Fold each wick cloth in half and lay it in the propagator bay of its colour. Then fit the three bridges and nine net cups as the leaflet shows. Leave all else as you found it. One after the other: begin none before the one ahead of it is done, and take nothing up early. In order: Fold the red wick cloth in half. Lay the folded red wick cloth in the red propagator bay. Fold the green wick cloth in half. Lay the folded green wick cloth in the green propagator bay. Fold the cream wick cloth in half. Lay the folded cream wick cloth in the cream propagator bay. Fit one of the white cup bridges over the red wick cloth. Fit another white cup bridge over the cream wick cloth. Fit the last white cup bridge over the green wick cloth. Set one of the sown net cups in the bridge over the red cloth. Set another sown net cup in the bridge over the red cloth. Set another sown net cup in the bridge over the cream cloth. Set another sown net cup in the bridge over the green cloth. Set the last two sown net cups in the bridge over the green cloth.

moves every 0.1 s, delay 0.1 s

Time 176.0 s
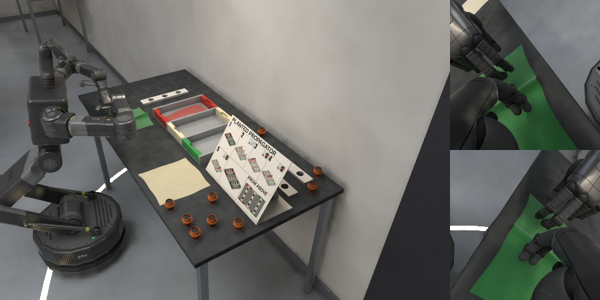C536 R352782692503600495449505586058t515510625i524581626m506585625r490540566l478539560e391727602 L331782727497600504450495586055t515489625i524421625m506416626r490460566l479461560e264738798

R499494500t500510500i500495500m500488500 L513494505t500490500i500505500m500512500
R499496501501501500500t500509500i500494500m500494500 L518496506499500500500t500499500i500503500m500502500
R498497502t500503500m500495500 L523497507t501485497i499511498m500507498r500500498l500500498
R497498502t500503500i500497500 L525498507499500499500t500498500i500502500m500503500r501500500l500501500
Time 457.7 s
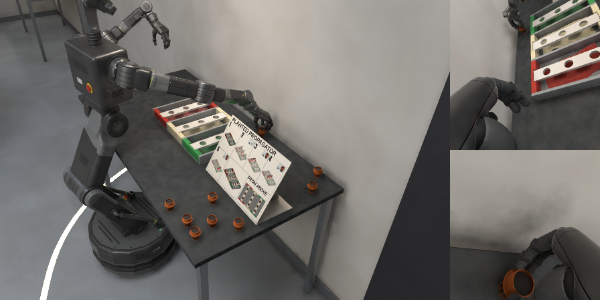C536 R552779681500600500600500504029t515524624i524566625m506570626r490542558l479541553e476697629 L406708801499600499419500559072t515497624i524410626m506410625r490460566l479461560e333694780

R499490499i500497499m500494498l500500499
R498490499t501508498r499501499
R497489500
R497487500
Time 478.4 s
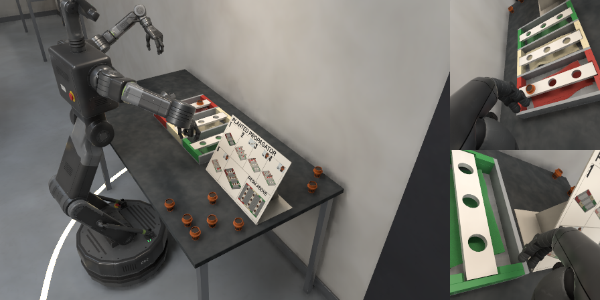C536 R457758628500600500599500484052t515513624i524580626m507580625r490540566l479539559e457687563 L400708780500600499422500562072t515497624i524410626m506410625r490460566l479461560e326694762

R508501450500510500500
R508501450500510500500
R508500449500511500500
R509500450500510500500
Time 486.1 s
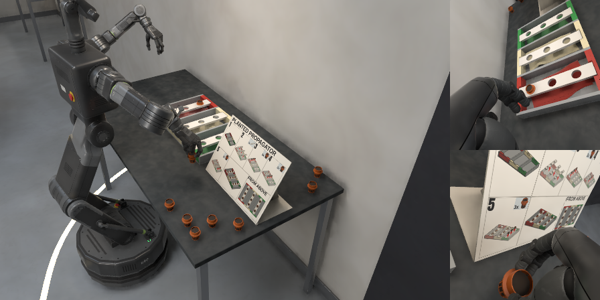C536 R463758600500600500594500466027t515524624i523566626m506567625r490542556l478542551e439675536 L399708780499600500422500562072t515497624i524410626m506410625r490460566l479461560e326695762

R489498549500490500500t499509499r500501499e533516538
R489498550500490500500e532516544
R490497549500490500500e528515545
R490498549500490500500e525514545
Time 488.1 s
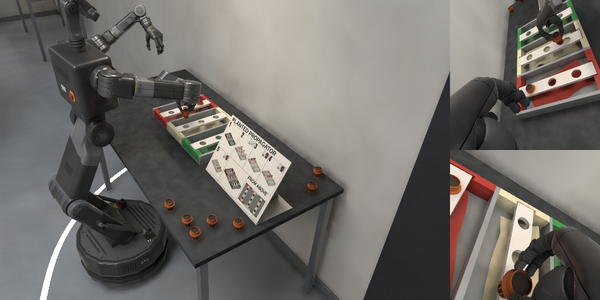C536 R448757698499600500595501532027t515524625i524565626m506567625r490543556l478542550e462692619 L399708780499600499422500562072t515497624i524410626m506410625r490460566l479461560e326695762

R495499548501491500500
R495499548501490499500
R495498548501490499500
R495499547501490500500
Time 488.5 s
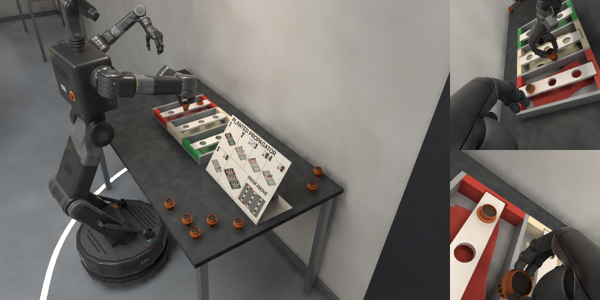C536 R446758718500600499590500544027t515524625i524565626m506567625r490543556l478542550e456692633 L399708780500600499422500562072t515497624i524410626m506410625r490460566l479461560e326694762

R495504541501492500500
R496509534501494500500e480505528
R497514524e483506520
R499515514
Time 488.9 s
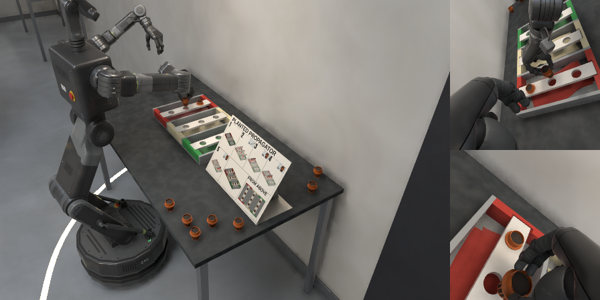C536 R445760734500600499585501553027t515524625i524565626m506567625r490543556l478542550e449693645 L399708780500600499422500562072t515497624i524410626m506410625r490460566l479461560e326694762

R499511505
hold
hold
hold
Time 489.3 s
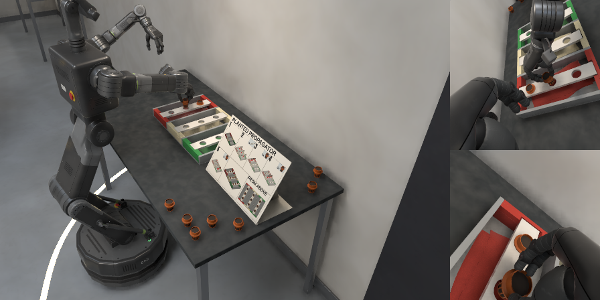C536 R444764737500600500585500553027t515524625i524565626m506567625r490543556l478542550e445695649 L399708780500600499422500562072t515497624i524410626m506410625r490460566l479461560e326694762

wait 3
R501499497
hold
hold
R500499498
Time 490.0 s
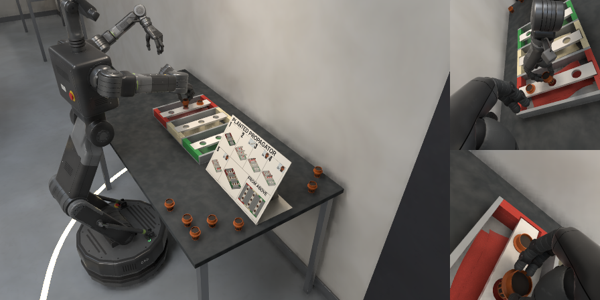C536 R444764736500600500585500553027t515524625i524565626m506567625r490543556l478542550e446695648 L399708780500600499422500562072t515497624i524410626m506410625r490460566l479461560e326694762

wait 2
R500500499
R500502499
R500504499500499499500
R500505498
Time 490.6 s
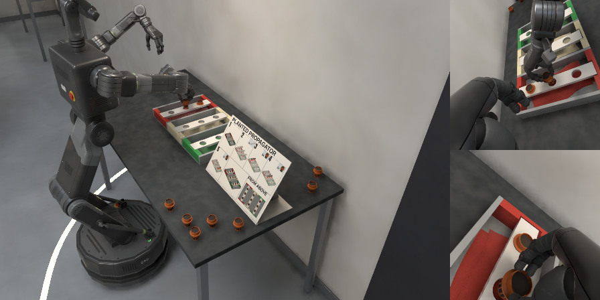C536 R445765736500600500585500553027t515524625i524565626m506567625r490543556l478542550e445696648 L399708780500600499422500562072t515497624i524410626m506410625r490460566l479461560e326694762

R500505498
R500505499
R500505499
R500505499
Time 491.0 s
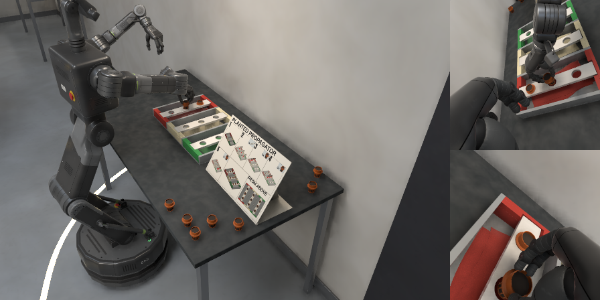C536 R445767736500600500584500554027t515524625i524565626m506567625r490543556l478542550e445697648 L399708780500600499422500562072t515497624i524410626m506410625r490460566l479461560e326694762

R500505499
R500505499
R500505498t502509498i498494498
R500505498
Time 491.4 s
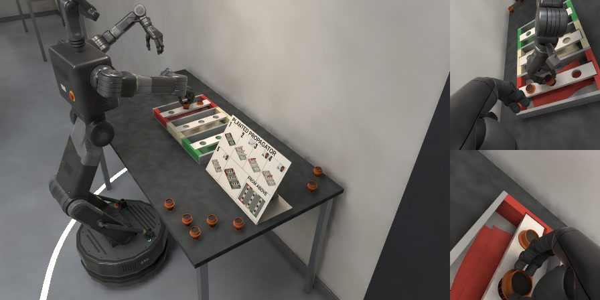C536 R445770736500600500584500554027t515524625i524565626m506567625r490543556l478542550e444698649 L399708780500600499422500562072t515497624i524410626m506410625r490460566l479461560e326694762

R500505498
R500505499
R500505499
R500505499
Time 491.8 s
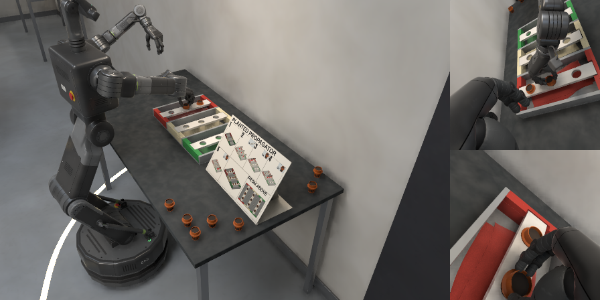C536 R445772736500600500584500554027t516524625i523565625m506567625r490543556l478542550e443700649 L399708780500600499422500562072t515497624i524410626m506410625r490460566l479461560e326694762

R500505498
R500503498
R500499499
R500499498
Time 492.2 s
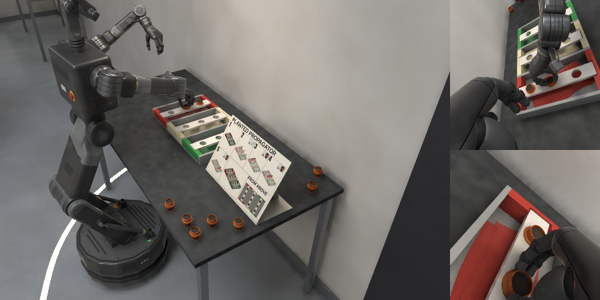C536 R445774736501600500584499554027t516524624i523565625m506566625r490543556l478542550e443701649 L399708780500600499422500562072t515497624i524410626m506410625r490460566l479461560e326694762

hold
hold
hold
Rt500509498i500495499m501497499
Rt500508498i500496499
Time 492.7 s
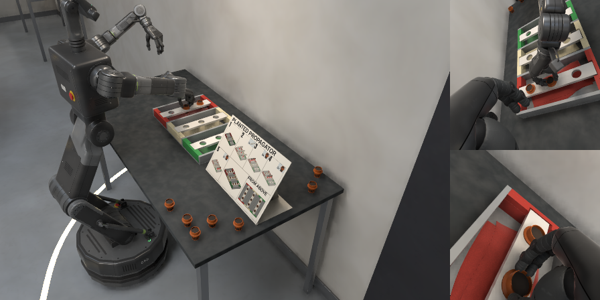C536 R445774736500600500584500554027t516523624i523565625m506566625r490543556l478542550e443701649 L399708780500600499422500562072t515497624i524410626m506410625r490460566l479461560e326694762

Rt500504500i500498500m500499500
Rt500499500i499500500m499500500
R499499499t500499500i499501500m499501500
Rt500498500i499502500m500502500
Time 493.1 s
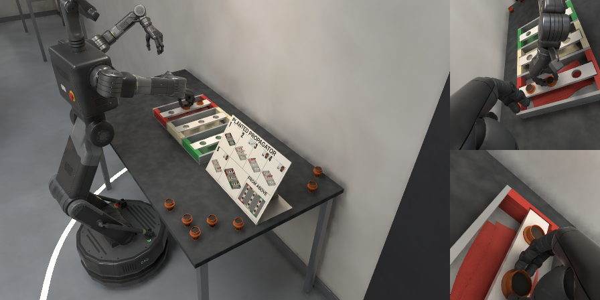C536 R445774736500600500584500554029t515522625i524566626m506567625r490543556l478542550e443701649 L399708780500600499422500562072t515497624i524410626m506410625r490460566l479461560e326694762

Rt500498500i500503500m500503500
Rt500496500i500504500m500504500
Rt500492500i500511500m500510500r500498504l500499503
Ri500512500m500510500r500499503
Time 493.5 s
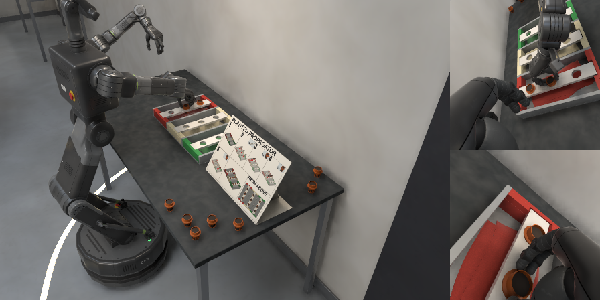C536 R445774736500600500584500554036t515519625i523569626m506571625r490543556l478542550e443701649 L399708780500600499422500562072t515497624i524410626m506410625r490460566l479461560e326694762

Rr500498507l501498506
Rr500499504l500499503
hold
Rr500500502l500500502
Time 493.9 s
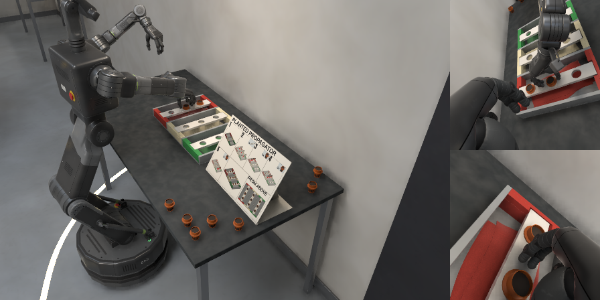C536 R445774736500600500584500554052t515513625i523580626m506580625r490541562l478540556e443701649 L399708780500600499422500562072t515497624i524410626m506410625r490460566l479461560e326694762

Rr500500502
hold
Rr500500502l500500502
Rr500500502
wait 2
R500490498
R500480498
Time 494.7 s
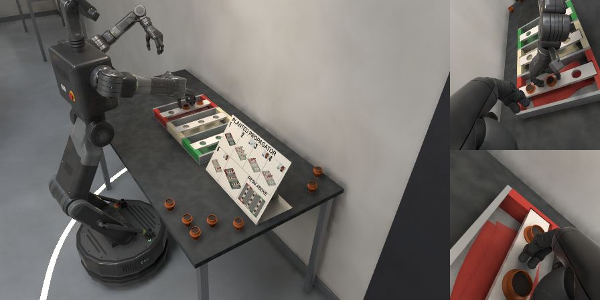C536 R445774736500600500584500554052t515513625i523580626m506580625r490541566l478540559e443701649 L399708780500600499422500562072t515497624i524410626m506410625r490460566l479461560e326694762

R501469495500501500500
R501467490
R502474475500504500500e517487485
R504486460500508500500e521492474
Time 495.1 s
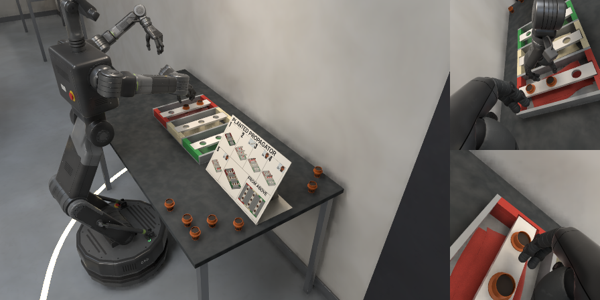C536 R445763734501600500585499553052t515513625i523580626m506580625r490541566l478540559e446697647 L399708780500600499422500562072t515497624i524410626m506410625r490460566l479461560e326694762

R505495449500510501500e521497469
R505497447500510501500e520499466
R505497446499510500500
R505498446499510500500
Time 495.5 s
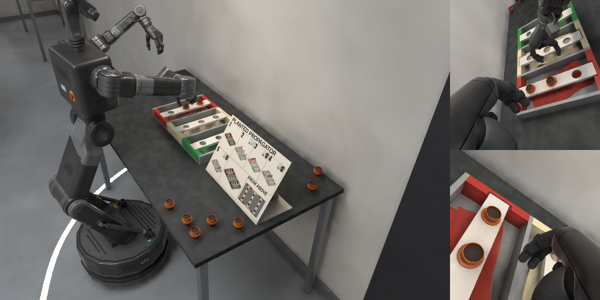C536 R447760715500600501591500542052t515513625i523580626m506580625r490541566l478540559e455694635 L399708780500600499422500562072t515497624i524410626m506410625r490460566l479461560e326694762

R505498446499510500500
R505498446500511501500e512500463
R505498446500511501500e510498464
R505498446499510500500e509497463
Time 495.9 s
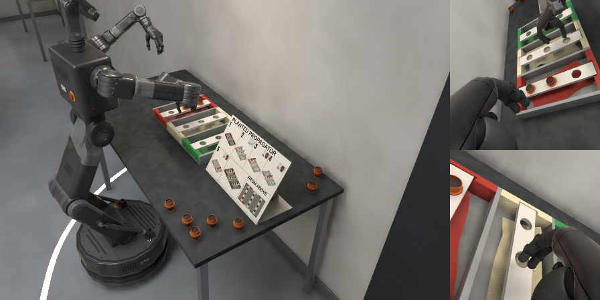C536 R449759694500600501596500528052t515513625i523580626m506580625r490541566l478540559e461695620 L399708780500600499422500562072t515497624i524410626m506410625r490460566l479461560e326694762

R505498445499510500500e507498461
R505498445499510500500
R505498447500510500500
R504498447500510500500
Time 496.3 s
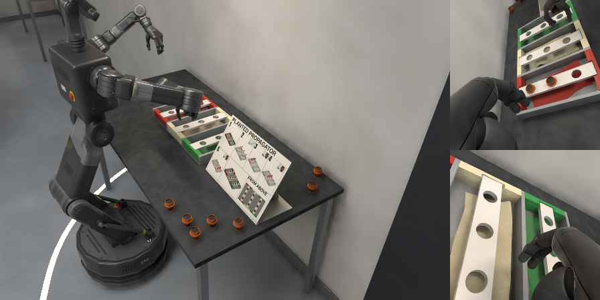C536 R451759673500600500599500515052t515513625i523580626m506580625r490541566l478540559e464694604 L399708780500600499422500562072t515497624i524410626m506410625r490460566l479461560e326694762

R505498447499510501500e499494458
R505498447499510501500e497492456
R506498447500510500500e494491455
R507499447500510500500
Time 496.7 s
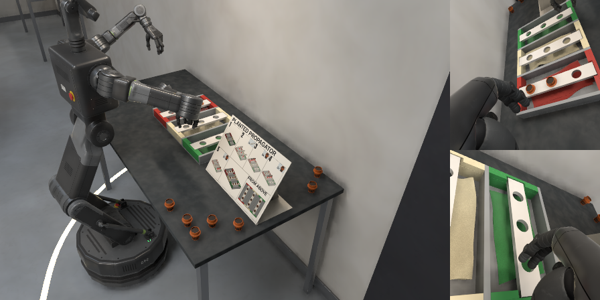C536 R453758653500600500600500501052t515513625i523580626m506580625r490541566l478540559e464692586 L399708780500600499422500562072t515497624i524410626m506410625r490460566l479461560e326694762

R507499447500510500500
R507499448499510500500
R508499448499511500500
R509500448500511500500
